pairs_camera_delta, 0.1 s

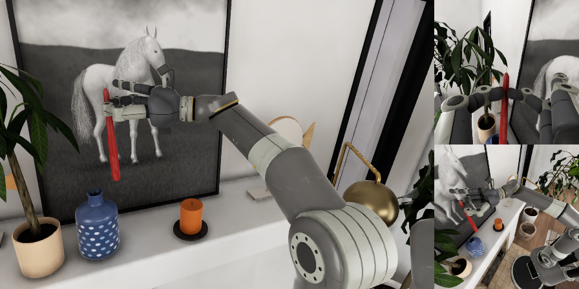R -260 -95 636, -100 -5 -4, -2 -39 92, 4, tips 0 -17 157, 30 102 174, 0 10 160, -30 101 174. Camera 598, 9 -92 -38

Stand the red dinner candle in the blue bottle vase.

position x=-6 y=+1 z=-3 rotation rx=-0.1 ry=-0.1 rz=+0.2 grip=-4 thumb thumb_x=+0 thumb_y=+16 thumb_z=-11 index index_x=+0 index_y=+6 index_z=-4 middle middle_x=+0 middle_y=-27 middle_z=-19 ring ring_x=+0 ring_y=+6 ring_z=-4
